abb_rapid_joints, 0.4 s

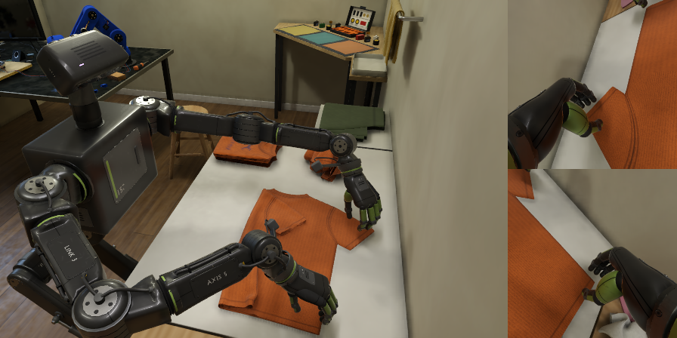R joints 80 38 -81 85 57 -62 40, 619 -164 47, 2 -2 -100, 98 22 1, 38, tips 15 21 125, 21 73 125, 4 73 125, -12 73 122, -28 76 109. L joints 81 15 -64 30 87 -63 -41, 705 154 51, 2 2 -100, -67 75 0, 38, tips 15 -20 124, 21 -73 125, 4 -74 125, -12 -74 121, -28 -76 109. Torso joints 323. Base. Camera 649 -694 776, -23 80 -56, 96 27 -2
T_ROB_R: MoveAbsJ [79.7,37.7,-81.0,85.5,57.3,-62.0,39.7], vmax, fine, tool0;
T_ROB_R: g_MoveTo 37.8;
T_ROB_R: Set_thumb [14.8,20.5,124.6];
T_ROB_R: Set_index [21.2,73.4,125.3];
T_ROB_R: Set_middle [4.1,73.2,125.1];
T_ROB_R: Set_ring [-12.5,73.3,122.0];
T_ROB_R: Set_little [-27.8,76.0,109.4];
T_ROB_L: MoveAbsJ [80.7,14.6,-63.8,29.7,86.9,-63.0,-41.3], vmax, fine, tool0;
T_ROB_L: g_MoveTo 38.0;
T_ROB_L: Set_thumb [14.8,-20.3,124.2];
T_ROB_L: Set_index [21.1,-72.9,125.3];
T_ROB_L: Set_middle [3.7,-73.7,125.1];
T_ROB_L: Set_ring [-12.4,-73.8,121.4];
T_ROB_L: Set_little [-28.0,-76.1,109.2];
Set_torso [322.6];
Set_base [0.0,0.0,0.0];

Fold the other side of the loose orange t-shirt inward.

T_ROB_R: MoveAbsJ [79.9,33.1,-81.8,80.6,54.6,-68.4,51.5], vmax, fine, tool0;
T_ROB_R: g_MoveTo 37.6;
T_ROB_R: Set_thumb [14.9,20.3,124.6];
T_ROB_R: Set_index [21.2,72.8,125.2];
T_ROB_R: Set_middle [4.2,72.6,125.1];
T_ROB_R: Set_ring [-12.5,73.4,121.9];
T_ROB_R: Set_little [-27.7,76.2,109.4];
T_ROB_L: MoveAbsJ [84.2,4.1,-55.7,7.5,78.3,-60.6,-42.2], vmax, fine, tool0;
T_ROB_L: g_MoveTo 37.7;
T_ROB_L: Set_thumb [15.0,-21.0,124.2];
T_ROB_L: Set_index [21.1,-72.5,125.3];
T_ROB_L: Set_middle [3.7,-73.1,125.8];
T_ROB_L: Set_ring [-12.3,-73.9,121.3];
T_ROB_L: Set_little [-27.9,-75.9,109.3];
Set_base [0.2,-0.1,0.0];
